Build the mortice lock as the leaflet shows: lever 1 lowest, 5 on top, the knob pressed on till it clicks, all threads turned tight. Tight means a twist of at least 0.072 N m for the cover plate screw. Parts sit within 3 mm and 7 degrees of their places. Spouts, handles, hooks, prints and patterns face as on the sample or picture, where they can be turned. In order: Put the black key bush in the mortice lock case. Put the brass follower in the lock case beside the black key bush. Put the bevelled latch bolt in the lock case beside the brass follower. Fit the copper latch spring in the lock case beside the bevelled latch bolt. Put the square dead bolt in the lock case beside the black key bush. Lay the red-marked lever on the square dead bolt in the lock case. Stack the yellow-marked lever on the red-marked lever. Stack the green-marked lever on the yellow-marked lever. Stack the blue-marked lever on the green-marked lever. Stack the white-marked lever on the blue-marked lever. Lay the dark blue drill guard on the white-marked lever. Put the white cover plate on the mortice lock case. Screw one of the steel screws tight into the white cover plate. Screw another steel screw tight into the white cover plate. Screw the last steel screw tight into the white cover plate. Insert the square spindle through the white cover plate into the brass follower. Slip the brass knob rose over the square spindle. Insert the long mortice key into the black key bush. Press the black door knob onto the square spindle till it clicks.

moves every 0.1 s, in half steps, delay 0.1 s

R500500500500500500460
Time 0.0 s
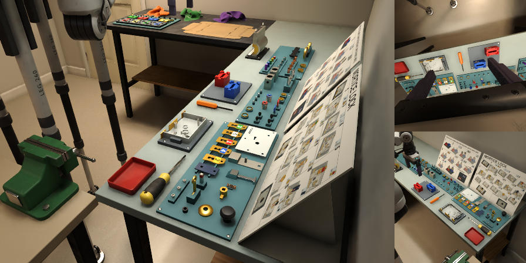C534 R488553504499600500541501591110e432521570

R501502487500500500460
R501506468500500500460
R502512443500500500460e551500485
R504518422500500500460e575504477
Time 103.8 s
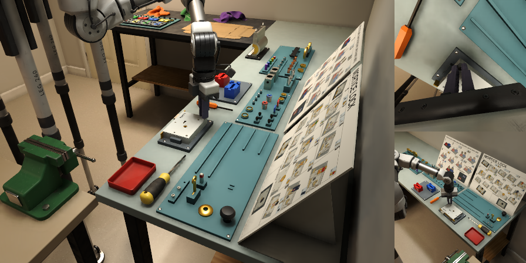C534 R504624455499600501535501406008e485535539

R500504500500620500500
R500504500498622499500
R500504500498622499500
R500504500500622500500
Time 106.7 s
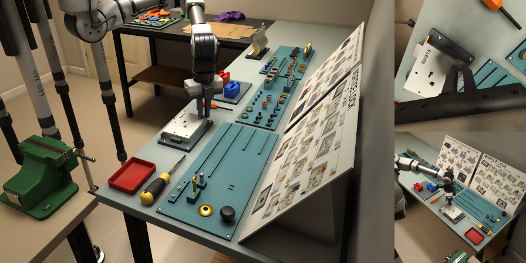C534 R504625455499600501592501538013e485543541

R502498501500492500500
R500498500500450500500
R500500500500408500500e500502500
R500500500500388500500
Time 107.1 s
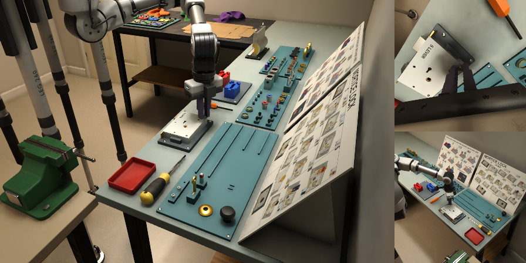C534 R504624455499600500580500560013e485543541

R501500498500382500500
R501498498500382500500
R500500500500382500500
R499500502500382500500
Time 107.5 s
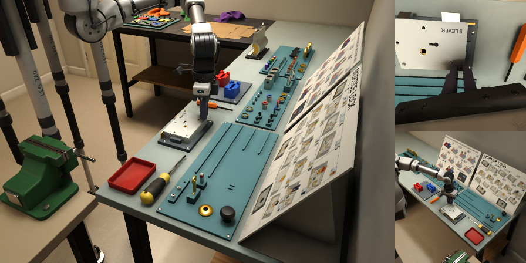C534 R504624455499600501506499600013e485542541

R500500500500382500500
R500500500500384500500e501500498
R500500500500384500500
R500500500500382500500
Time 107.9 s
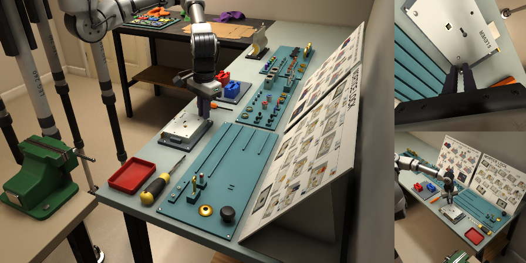C534 R504624455499600501428499569013e485541540

R500500500500382500500
R500500500500382500500
R500500500500382500500
R500500500500384500500
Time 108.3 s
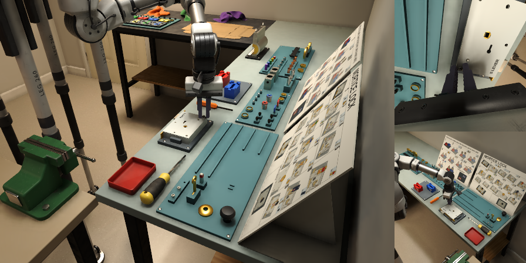C534 R504624455499600501401499488013e485540540

R500500500500384500500
R498500499500382500500e500498500
R498500499500382500500
R500500500500382500500
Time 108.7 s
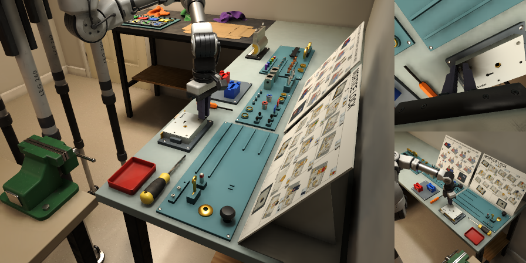C534 R504624455499600501445500416013e485538540

R500500500501382498500
R500500500501384498500
R500500500500384500500
R500500500500382500500
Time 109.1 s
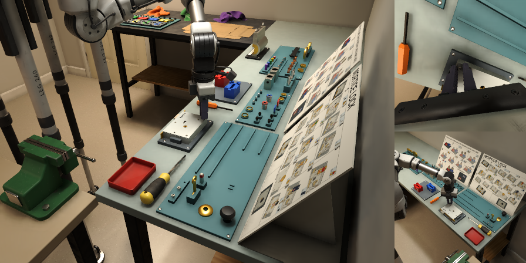C534 R504624455499600501529501404013e485536539

R500500500500390500500e500492496
R500500500500432500500
R500500500500474500500
hold
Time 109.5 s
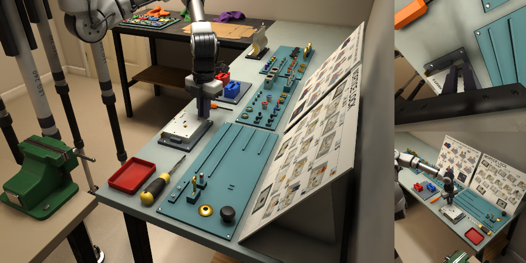C534 R504624455499600501580501440013e485534538

hold
R500500500500502500487
hold
hold
hold
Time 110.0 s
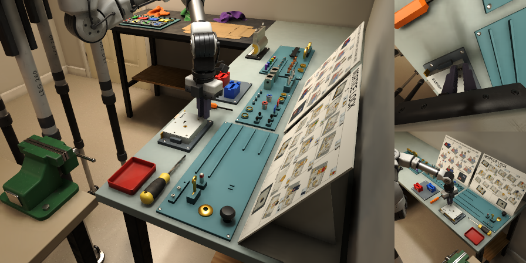C534 R504624455499600501580501440013e485534538

hold
hold
R501500498500508500500
R501502498500548500500
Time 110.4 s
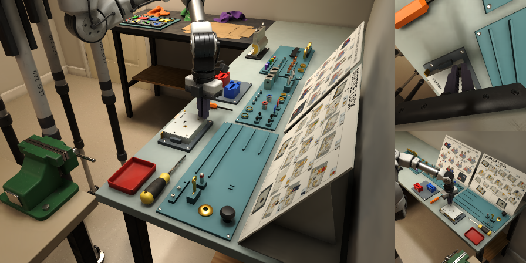C534 R504624455499600501580501439007e485534538

R501502498500590500500
R500502500500612500500
R501502498500618500500
R501502498499618502500
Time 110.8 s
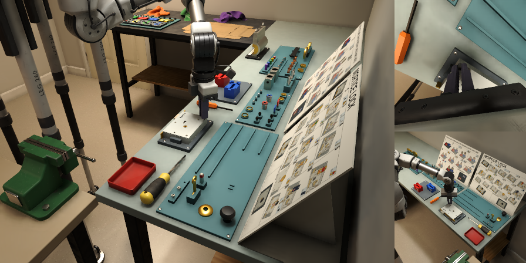C534 R504624455499600501526501403007e485535539

R501502498497618501500
R501502498498618499500
R501502498498616499500
R501502498500616500500
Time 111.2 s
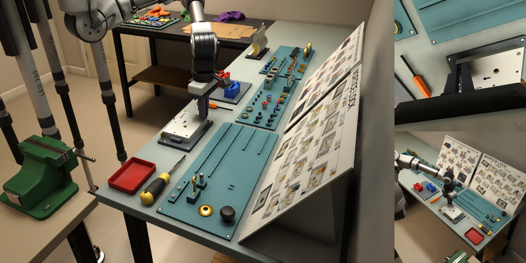C534 R504624455499600501443500418007e485537539

R501502498500618500500
R501502498499618502500
R501502498499618502500
R501502498497618501500
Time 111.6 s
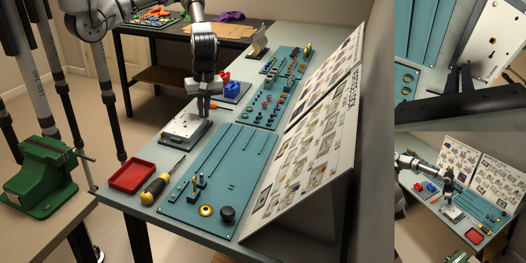C534 R504624455499600501401499490007e485539540

R501502498498618499500
R501500498500618500500e501514503
R501500498500616500500
R501500498499616502500
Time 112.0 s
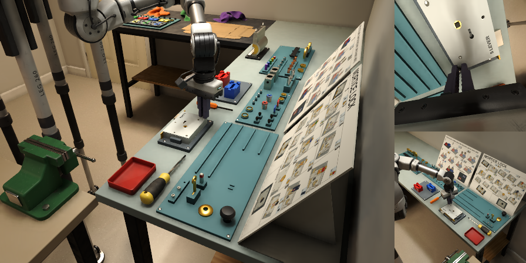C534 R504624455499600501428499570007e485541540

R501500498499618502500
R501500498498618499500
R501500498498618499500
R501500498500616500500
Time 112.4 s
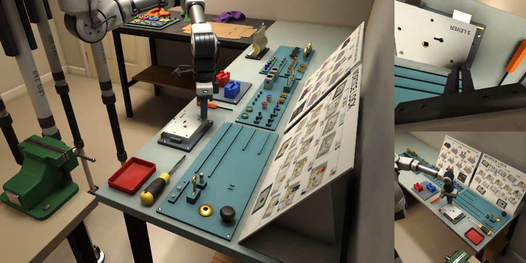C534 R504624455499600501507499600007e485542541

R500500500500616500500
R500500500500616500500
R500500500500608500500
R500500500500568500500
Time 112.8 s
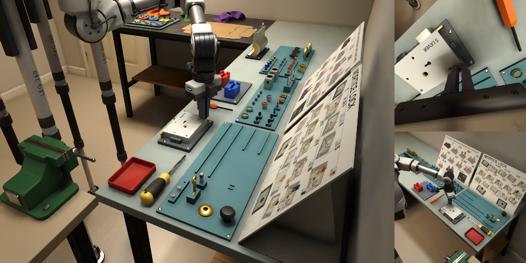C534 R504624455499600501580500560007e485543541

R500500500500526500500
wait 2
R500500500500500500510
R500500500500500500505
hold
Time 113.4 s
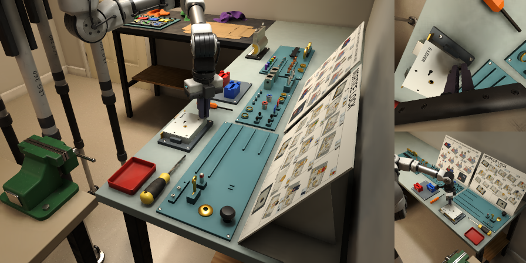C534 R504624455499600501591500542007e485543541

hold
hold
hold
hold
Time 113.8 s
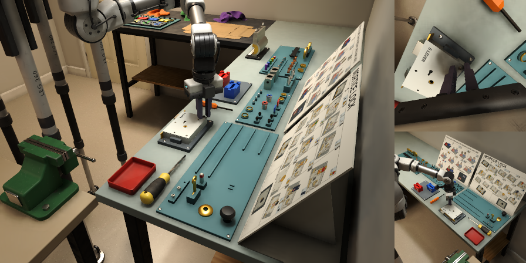C534 R504624455499600501591500542017e485543541

hold
R500500500500492500500
R500500500500452500500
R500502500500408500500
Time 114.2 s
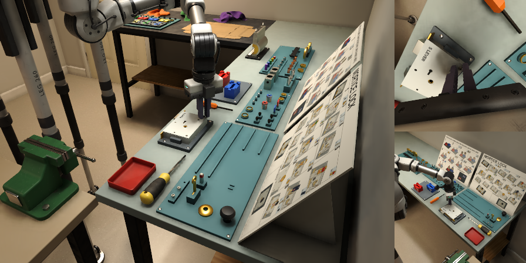C534 R504624455499600501588500548012e485543541

R500502500500388500500
R500500500500384500500e500502500
R500500500500384500500
R500500500500384500500
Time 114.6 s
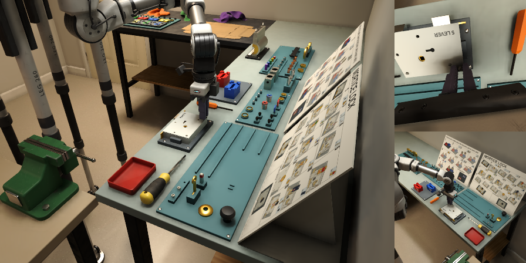C534 R504625455499600501525499597012e485543541

R500500500500384500500
R500500500500384500500
R500500500500384500500
R500500500500382500500
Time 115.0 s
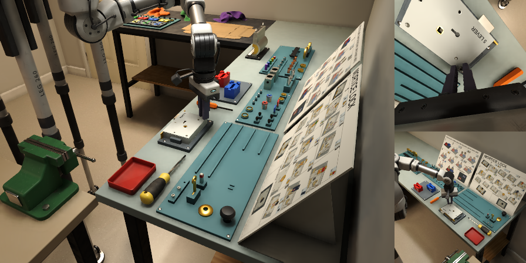C534 R504625455499600501442499582012e485542541

R500500500500382500500
R500500500500384500500e500500500
R500500500500384500500
R500500500500384500500
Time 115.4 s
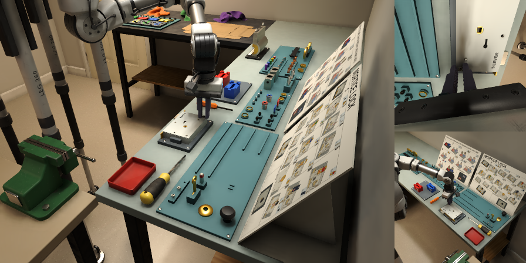C534 R504625455499600501400499509012e485540540

R500500500500384500500
R500500500500384500500
R500500500500384500500
R500500500500384500500
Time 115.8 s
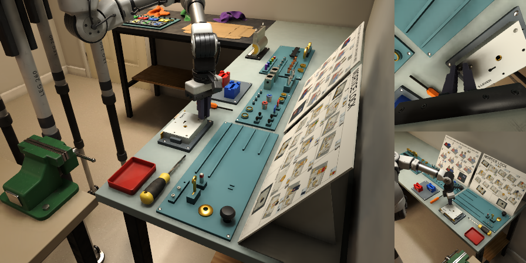C534 R504625455499600501429500430012e485539540

R500500500500384500500e500498500
R498500499500384500500
R500500500500384500500
R500500500502384501500
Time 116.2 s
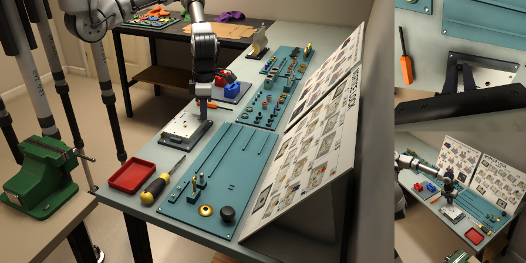C534 R504625455499600500507500400012e485538540

R500500500502382501500
R500500500500390500500
R500500500500432500500
R500500500500476500500
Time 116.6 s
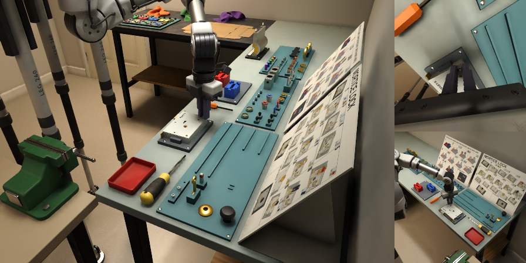C534 R504625455499600500577501436012e485535539

hold
hold
R500500500500500500488
hold
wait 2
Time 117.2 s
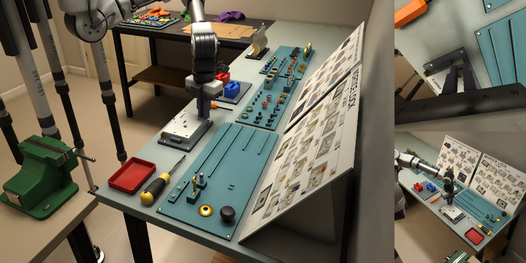C534 R504625455499600501580501440009e485535538

hold
hold
R501500498500508500500
R501500498500548500500
R501500498500592500500
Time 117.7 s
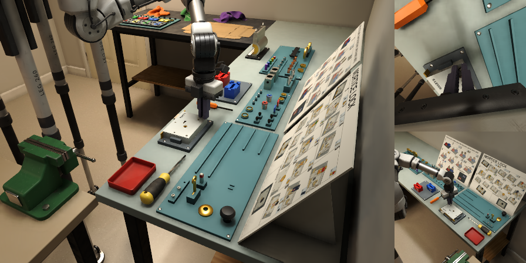C534 R504625455499600501579501438008e485535538

R501500498498614499500
R501500498498618499500
R501500498498618499500
R501500498498618499500
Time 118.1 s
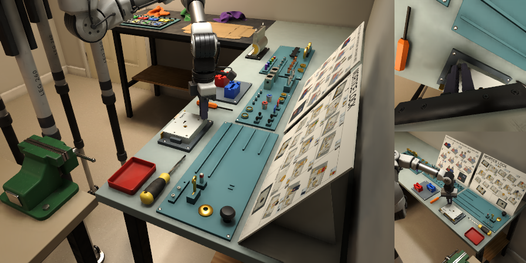C534 R504625455499600501515501401008e485536539

R501500498498616499500
R501500498498616499500
R501500498498618499500
R501500498498618499500e500518506
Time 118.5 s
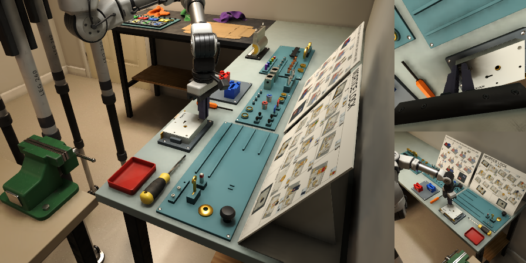C534 R504625455499600501435500424008e485538540

R501500498500618500500
R501500498500618500500
R501498498498618499500
R501498498497618501500
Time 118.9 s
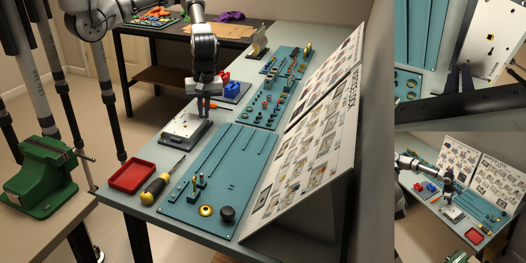C534 R504625455499600501400499501008e486540540

R501498498499618502500
R501498498500618500500
R501498498500616500500
R499498497498616499500
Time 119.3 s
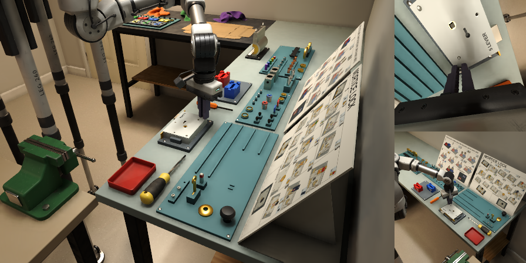C534 R504625455499600501437499577008e486542541

R499498497498618499500
R499498497500618500500
R500498500500618500500
R500498500499618502500
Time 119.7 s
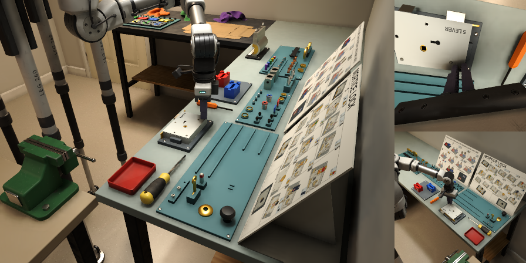C534 R504625455499600501518499598008e486542541

R500498500500616500500
R500498500500608500500
R500498500500568500500
R500498500500526500500
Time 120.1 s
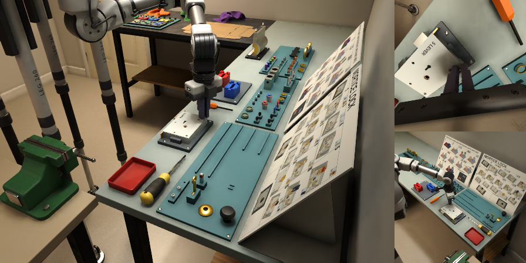C534 R504625455499600501586500552008e486543541

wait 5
R500496500
hold
hold
R500496500500500500510
